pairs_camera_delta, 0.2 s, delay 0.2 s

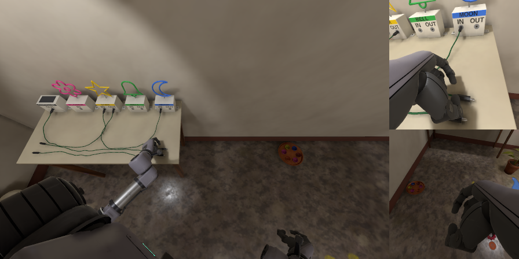R 363 406 573, -8 -1 100, 96 28 8, 10, tips 15 29 109, 22 64 110, 5 44 74, -11 40 66, -27 38 60. L -198 105 837, 39 25 89, 47 77 -42, 10, tips 15 -29 109, 22 -64 109, 5 -44 74, -11 -40 66, -27 -37 59. Base. Head 36 64. Camera 831, 0 -44 -90

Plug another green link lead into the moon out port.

R: position x=+1 y=+0 z=+0 grip=+1 thumb thumb_x=+0 thumb_y=-1 thumb_z=-1 index index_x=-1 index_y=+0 index_z=+0 middle middle_x=+0 middle_y=+0 middle_z=+0 ring ring_x=+0 ring_y=+0 ring_z=+0 little little_x=+0 little_y=+0 little_z=+0 | L: position x=+15 y=+11 z=+26 rotation rx=-0.5 ry=+0.7 rz=+0.3 grip=-1 thumb thumb_x=-1 thumb_y=+1 thumb_z=+0 index index_x=+0 index_y=+0 index_z=+0 middle middle_x=+0 middle_y=+0 middle_z=+0 ring ring_x=+0 ring_y=+0 ring_z=+0 little little_x=+0 little_y=+0 little_z=+0
